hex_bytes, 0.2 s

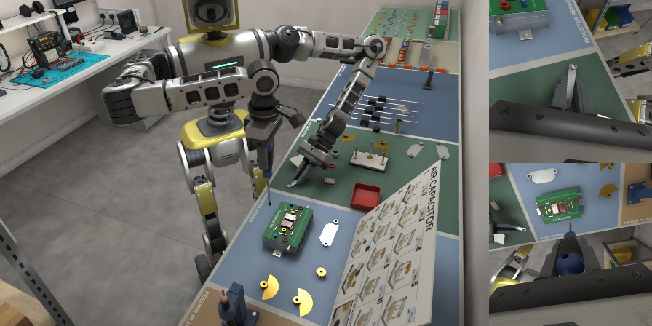R 16 497 665, 0 100 0, -40 0 -92, 33. L 124 753 888, -60 69 -40, -56 0 83, 13. Base. Camera 772, -4 60 80, 100 7 0

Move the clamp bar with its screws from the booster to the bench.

800800800800800800CAD7EE7FE80C800800800FFF800800800
